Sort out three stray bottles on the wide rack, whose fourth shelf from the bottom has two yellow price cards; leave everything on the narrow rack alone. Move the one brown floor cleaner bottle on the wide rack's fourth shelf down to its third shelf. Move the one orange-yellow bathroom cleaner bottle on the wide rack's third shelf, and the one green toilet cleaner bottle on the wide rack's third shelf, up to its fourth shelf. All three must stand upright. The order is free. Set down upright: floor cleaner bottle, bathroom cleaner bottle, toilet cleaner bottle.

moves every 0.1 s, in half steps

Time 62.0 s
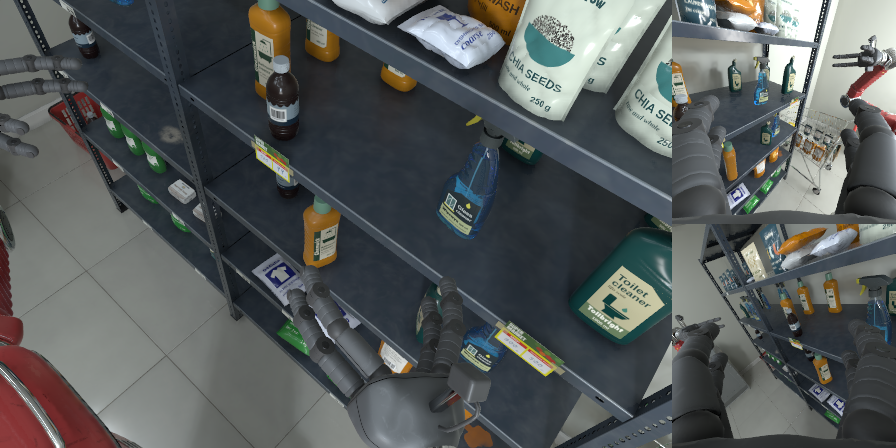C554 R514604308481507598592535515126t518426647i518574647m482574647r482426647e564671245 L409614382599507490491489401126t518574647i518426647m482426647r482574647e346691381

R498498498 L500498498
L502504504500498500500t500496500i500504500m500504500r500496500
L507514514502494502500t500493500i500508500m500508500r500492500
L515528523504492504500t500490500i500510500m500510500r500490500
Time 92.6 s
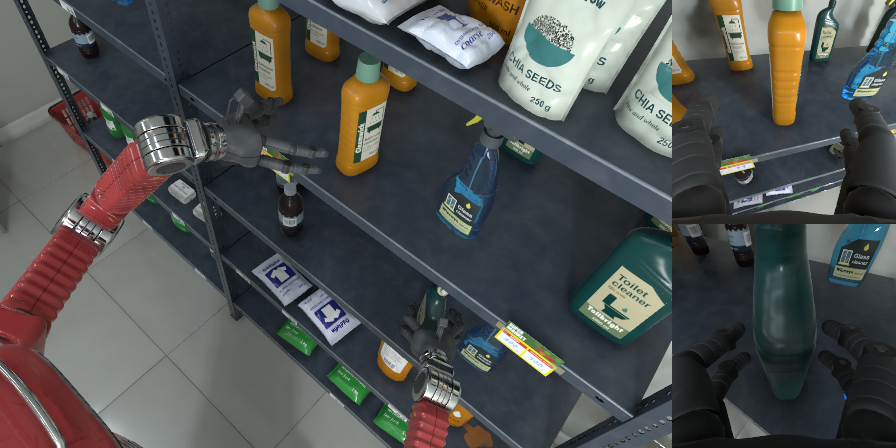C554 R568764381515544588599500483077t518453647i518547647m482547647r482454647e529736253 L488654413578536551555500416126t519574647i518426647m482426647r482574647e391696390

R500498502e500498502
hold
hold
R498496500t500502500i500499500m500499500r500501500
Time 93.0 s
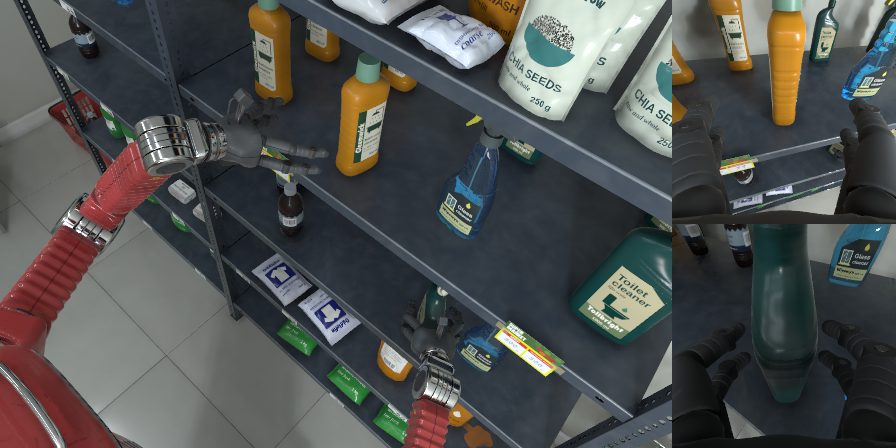C554 R568764382515544588599500483077t518453647i518547647m482547647r482454647e529736253 L488654413578536551555500416126t519574647i518426647m482426647r482574647e391696390

Rt500505500i500495500m500495500r500505500
Rt500508500i500492500m500492500r500508500
R500498500t500510500i500489500m500489500r500511500
Rt500511500i500489500m500489500r500511500
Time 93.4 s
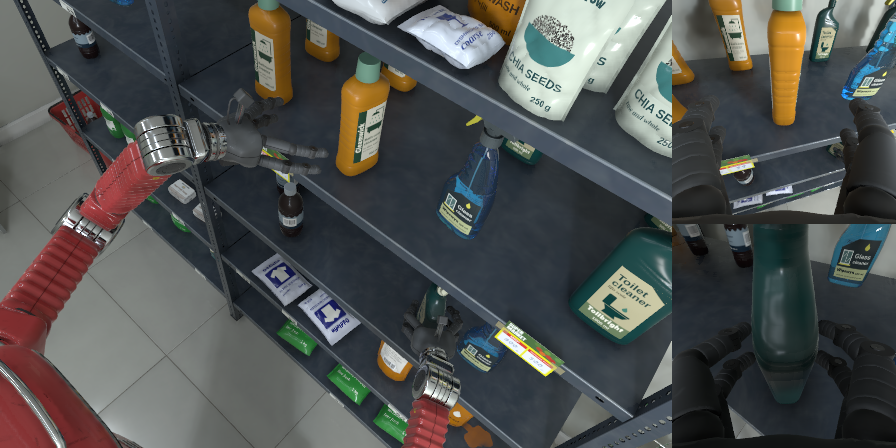C554 R569764382515544588599500483062t518461647i518539647m482539647r482461647e529736254 L488654413578536551555500416126t519574647i518426647m482426647r482574647e391696390

Rt500511500i500488500m500488500r500512500
R498496498t500511500i500488500m500488500r500512500
Rt500511500i500488500m500488500r500512500
Rt500502500i500498500m500498500r500504500
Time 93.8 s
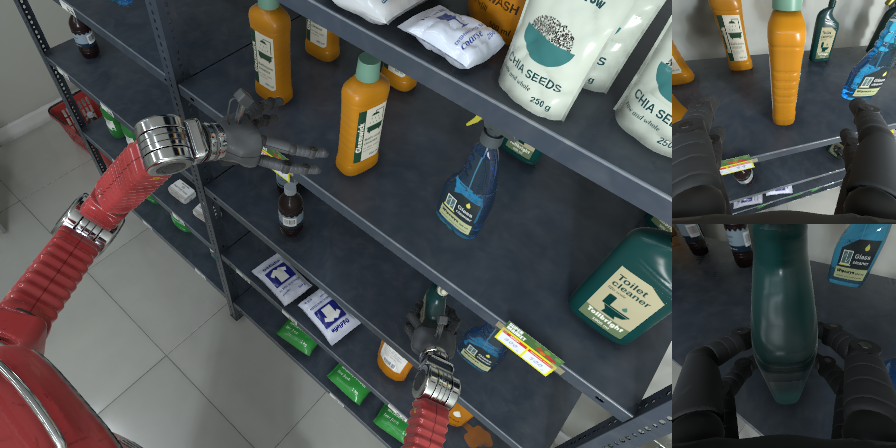C554 R568764382515544588599500483040t518473648i518528648m482529648r482473648e529736254 L488654413578536551555500416126t519574647i518426647m482426647r482574647e391696390

Rt500506498i500491497m500490497r500508497
Rt500512496i500482494m500482494r500517494
Rt500516495i500477492m500476492r500522492
hold
Rt500515495m500478493
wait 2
R500486498
R500476498
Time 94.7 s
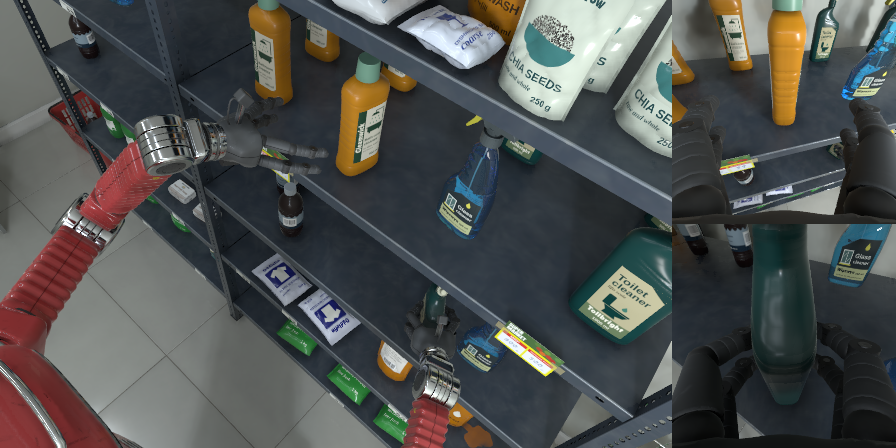C554 R568764382515545588599500483037t518474646i518527646m482527647r482474646e529736253 L488654413578536551555500416126t519574647i518426647m482426647r482574647e391696390

R500464500
R498462498
R498470498
hold
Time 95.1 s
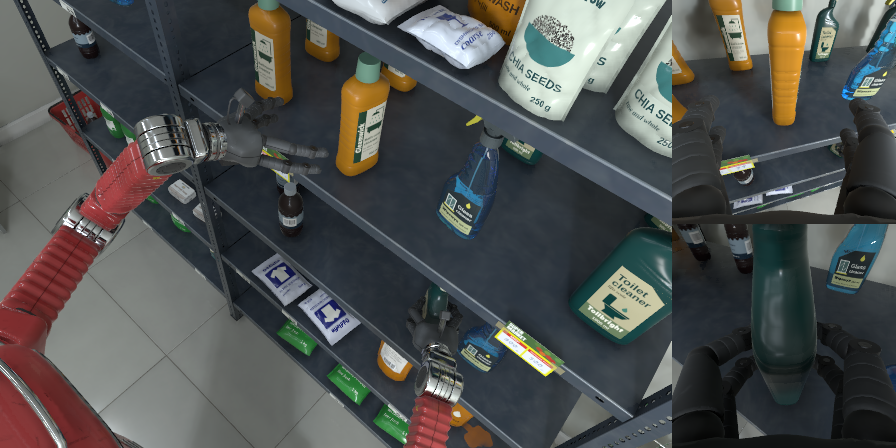C554 R569759382515545588599500483037t518474646i518527646m482527647r482474646e530735253 L488654413578536551555500416126t519574647i518426647m482426647r482574647e391696390

R498492498
hold
R498492494
R495486484
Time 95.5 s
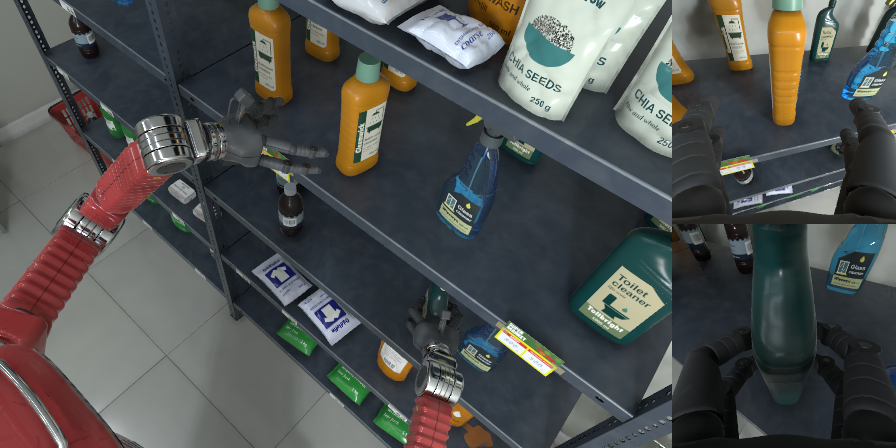C554 R569758382515545588599500483037t518474646i518527646m482527647r482474646e531735253 L488654413578536551555500416126t519574647i518426647m482426647r482574647e391696390

R492482468
R487478451 L498496496
R480474435
R467468426
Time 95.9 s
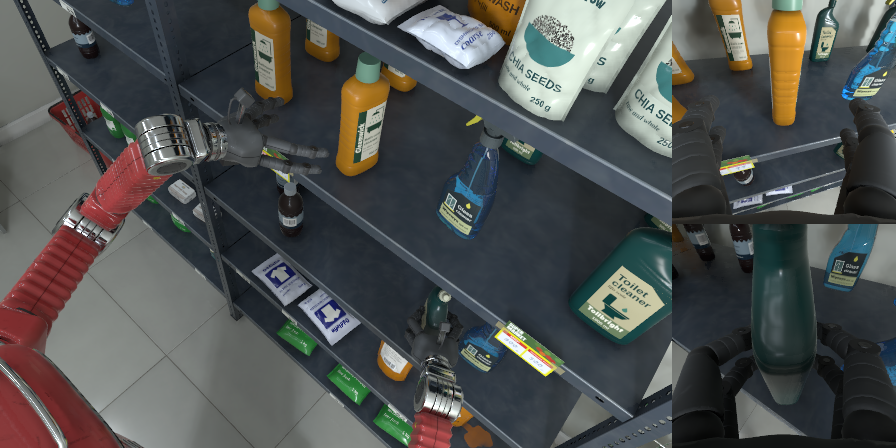C554 R566755372515545588599500483037t518474646i518527646m482527647r482474646e531738243 L489654413578536551555500416126t519574647i518426647m482426647r482574647e391696390

R455462419502498500500e489522421
R445456421502496500500e487518425
R441448426500496500500e490512433
R444436435500496500500
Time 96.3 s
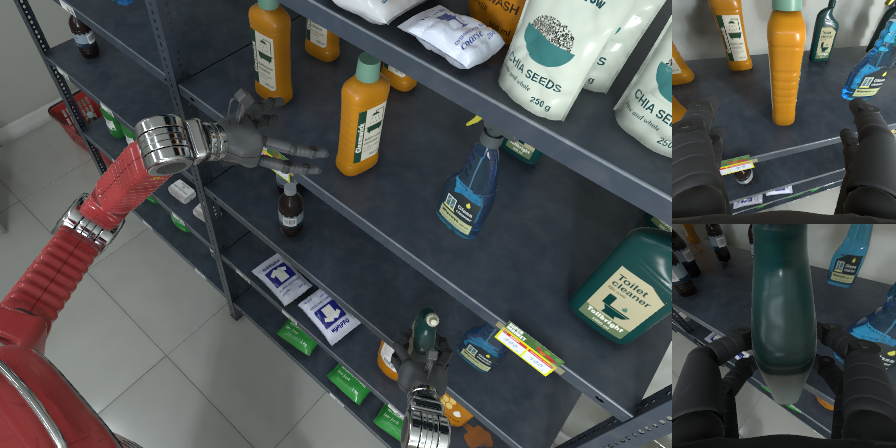C554 R555746355513544589599500485037t518474646i518527646m482527647r482474646e528742226 L489654413578536551555500416126t519574647i518426647m482426647r482574647e391696390

R453424447
R467410458
R478398467
R490392477
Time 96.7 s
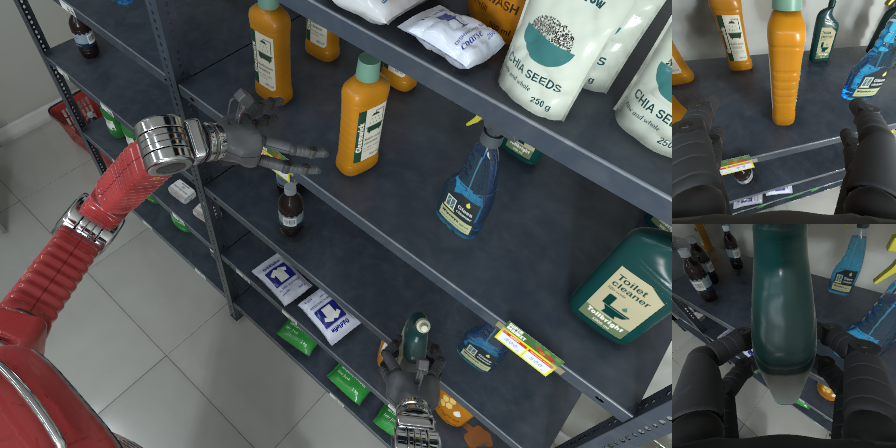C554 R547728345513544589599500486037t518474646i518527646m482527647r482474646e532740221 L488654413578536551555500416126t519574647i518426647m482426647r482574647e391696390

R497390482500500500500e536472530
R503388486500502500500
R503388488500504500500
R505390488502506500500
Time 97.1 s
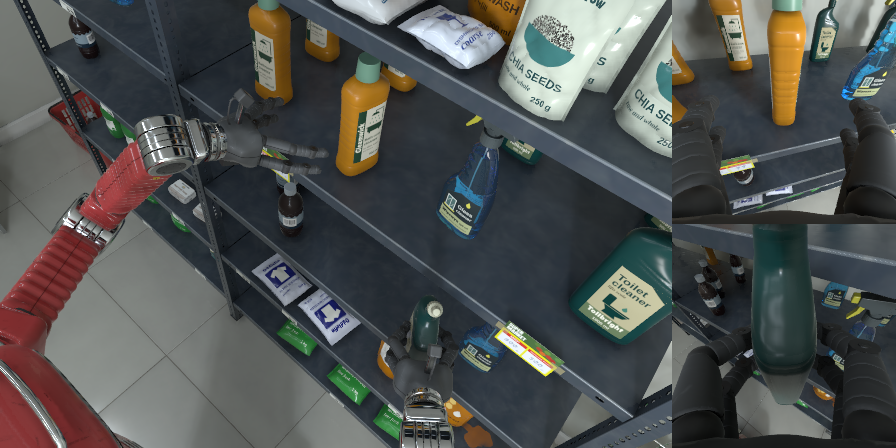C554 R548705342514545588599500484037t518474646i518527646m482527647r482474646e540732229 L488654413578536551555500416126t519574647i518426647m482426647r482574647e391696390

R507388488502506500500e539452550
R511390491500506500500e538446556
R516392497500508500500e538438556
R524392502500510500500e536432558
